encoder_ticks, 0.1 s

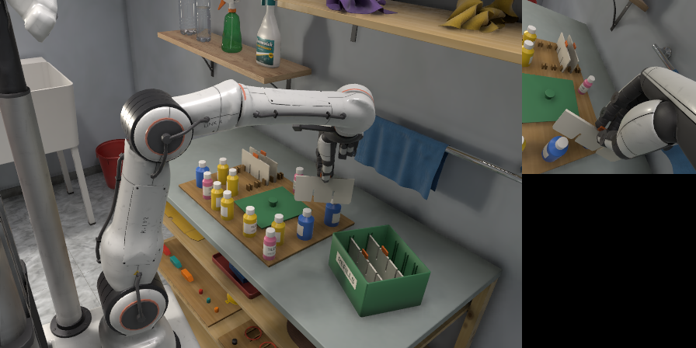R joints 1 6 94 20 73 -93, 617 130 222, 6 7 -100, 54 84 9, 0, tips 21 57 176, 34 76 178, 8 77 178, -15 61 79, -31 59 73. Torso joints 343. Base. Camera -40 -658 787, 44 75 -50, 88 -48 4
2065,2118,3112,2280,2874,991,0,21,57,176,34,76,178,8,77,178,-15,61,79,-31,59,73,343,0,0,2048

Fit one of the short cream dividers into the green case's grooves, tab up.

2136,2182,3034,2239,3018,835,0,23,75,170,32,68,175,8,68,174,-15,61,79,-30,59,73,343,0,0,2048
